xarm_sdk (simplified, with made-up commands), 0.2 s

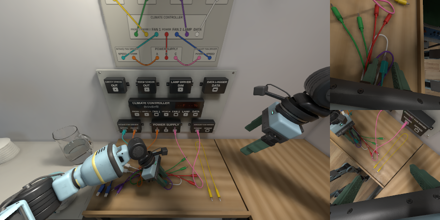R 428 -271 305, 22 29 -93, 80 -60 0, 110. L 425 6 32, -19 -52 -83, -98 12 14, 32. Base. Head 0 34. Camera 179 0 580, 83 0 -55, 0 -100 0
right.set_servo_cartesian([427.7, -271.1, 305.4, 179.7, -21.3, 53.5])
right.set_gripper_position(848)
left.set_servo_cartesian([424.6, 5.8, 32.5, 170.3, -32.2, -91.9])
left.set_gripper_position(245)
base.move(0.0, 0.0, 0.0)
head.move(0.1, 33.7)

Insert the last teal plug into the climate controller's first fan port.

right.set_servo_cartesian([427.8, -271.1, 305.5, 179.8, -21.3, 53.5])
left.set_servo_cartesian([424.3, 5.6, 18.9, 170.3, -32.1, -91.9])
head.move(0.1, 33.6)
